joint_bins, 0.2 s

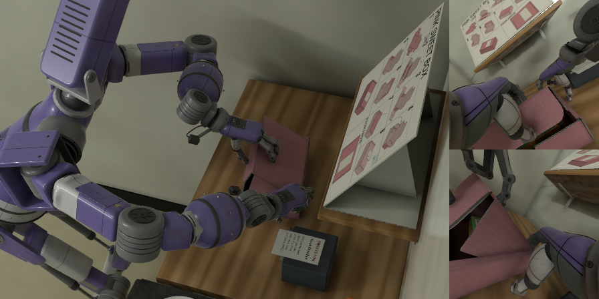R joints 132 37 -118 86 113 -15 -7, 646 -61 881, 13 28 -95, 72 64 29, 74, tips 15 3 124, 23 93 125, 6 91 125, -10 40 66. L joints 109 32 -74 124 27 -94 77, 552 30 964, 35 -2 -93, -93 5 -36, 60, tips 15 -8 124, 24 -83 125, 7 -83 124, -10 -42 60. Torso joints 340. Base. Camera 674 -1182 2304, -12 67 -73, 99 13 -4

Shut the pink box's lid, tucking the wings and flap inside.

128 128 128 128 128 128 128 192 128 128 128 128 127 128 128 128 128 128 128 128 127 127 129 122 132 132 125 117 128 128 128 128 128 128 128 128 128 128 128 128 128 128 128 128
